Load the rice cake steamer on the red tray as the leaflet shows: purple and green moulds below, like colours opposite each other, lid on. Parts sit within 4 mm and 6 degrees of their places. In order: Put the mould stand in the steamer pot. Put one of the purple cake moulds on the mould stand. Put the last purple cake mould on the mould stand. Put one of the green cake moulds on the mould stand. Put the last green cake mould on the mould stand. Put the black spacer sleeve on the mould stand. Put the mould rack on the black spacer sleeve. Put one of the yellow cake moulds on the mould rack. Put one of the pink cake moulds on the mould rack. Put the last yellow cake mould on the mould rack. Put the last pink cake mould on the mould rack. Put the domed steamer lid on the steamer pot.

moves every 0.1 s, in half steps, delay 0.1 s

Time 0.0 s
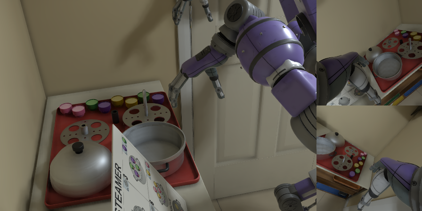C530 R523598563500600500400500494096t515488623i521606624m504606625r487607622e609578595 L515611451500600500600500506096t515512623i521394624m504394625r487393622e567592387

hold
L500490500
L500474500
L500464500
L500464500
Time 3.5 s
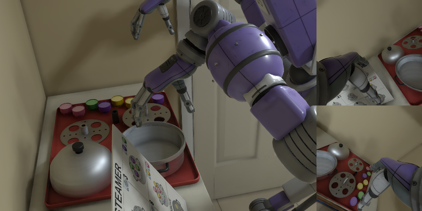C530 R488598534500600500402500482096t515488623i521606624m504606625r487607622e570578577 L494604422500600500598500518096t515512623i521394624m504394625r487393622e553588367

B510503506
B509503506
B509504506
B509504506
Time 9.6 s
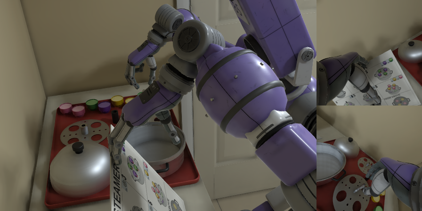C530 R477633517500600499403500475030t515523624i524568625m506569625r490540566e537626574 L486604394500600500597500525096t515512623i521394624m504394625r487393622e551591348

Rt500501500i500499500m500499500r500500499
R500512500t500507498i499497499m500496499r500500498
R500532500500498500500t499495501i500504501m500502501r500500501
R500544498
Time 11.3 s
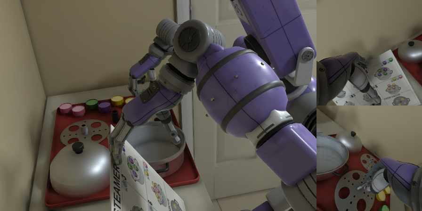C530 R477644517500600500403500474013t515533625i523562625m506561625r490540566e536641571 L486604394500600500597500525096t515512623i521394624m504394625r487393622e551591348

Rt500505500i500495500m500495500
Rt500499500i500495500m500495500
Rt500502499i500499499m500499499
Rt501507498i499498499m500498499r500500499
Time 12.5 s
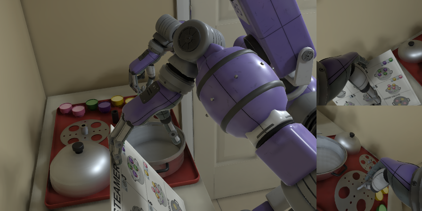C530 R477640518500600500403500474004t515537624i523557625m506556625r490540560e536638572 L486604394500600500597500525096t515512623i521394624m504394625r487393622e551591348

R502420488i500496499r500501498e554328526
R505428470500500500500e566310508
R506440454
R506448432
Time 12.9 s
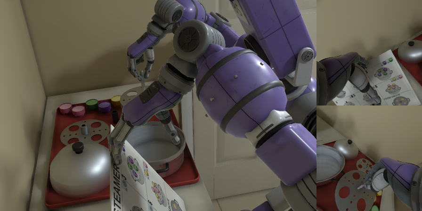C530 R478625516500600501403500474004t515537624i524557625m506556625r490541558e545607576 L486604394500600500597500525096t515512623i521394624m504394625r487393622e551591348

R507458414
R509470400
R511482392
R513494391498500500500
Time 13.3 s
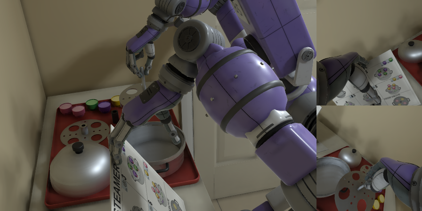C530 R479616500500600501403501474004t515537624i524557625m506556625r490541557e547580566 L486604394500600500597500525096t515512623i521394624m504394625r487393622e551591348

R513506391
R512520399e470446428
R510532406e452470439
R509536426e446494458
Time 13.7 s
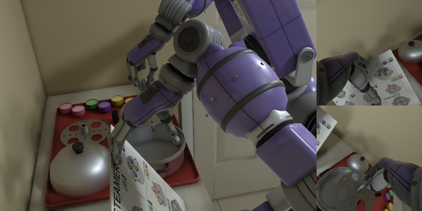C530 R481616478500600501403501474004t515537624i524557625m506556625r490541557e542564550 L486604394500600500597500525096t515512623i521394624m504394625r487393622e551591348

R507534450e452504473
R505526472e468508486
R502510488
hold
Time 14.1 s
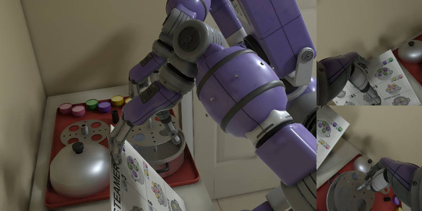C530 R483623467500600501403501474004t515537624i524557625m506556625r490541557e533563543 L486604394500600500597500525096t515512623i521394624m504394625r487393622e551591348

hold
R502522502498502502500e488514508
R504546503497502506500e475526514
R504560501
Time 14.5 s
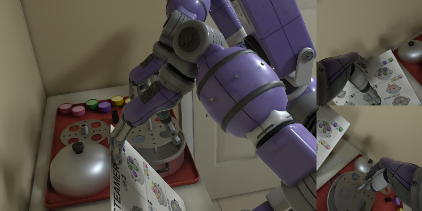C530 R483625466500600500403500474004t515537624i524557625m506556625r490541557e532565544 L486604394500600500597500525096t515512623i521394624m504394625r487393622e551591348

R502560500498500502500
R502554500
R500544500t501507498i499496499r500501500
R500534500
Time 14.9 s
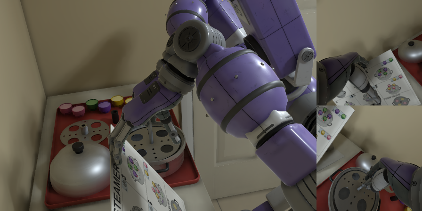C530 R483637466498600499403498475004t515537624i524557625m506556625r490541557e527568544 L486604394500600500597500525096t515512623i521394624m504394625r487393622e551591348

R500524500
hold
L500500500
hold
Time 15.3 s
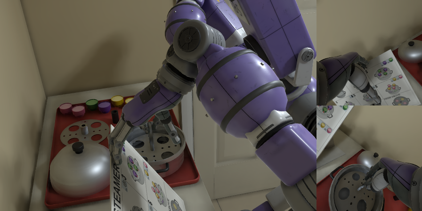C530 R483643466498600499403498475004t515537624i524557625m506556625r490542557e525569543 L486604394500600500597500525096t515512623i521394624m504394625r487393622e551591348

R500500500
hold
Rt501505499i499497499m500497499
R500502500t500502500i500499500m500499500
